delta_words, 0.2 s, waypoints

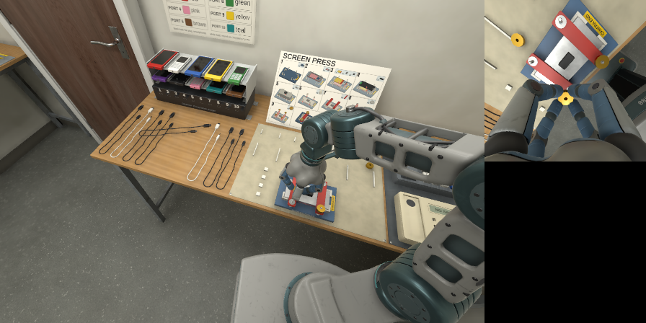R 177 591 337, 0 100 1, -39 1 -92, 20, tips 0 -18 157, 19 0 157, 0 21 157, -20 0 157. Base. Camera 690, 0 80 60, 100 0 0

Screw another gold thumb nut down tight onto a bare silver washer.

R left 7 down 9 near 14 ccw 9 close 14t500515492i478500488m500477487r521500489 B500500500
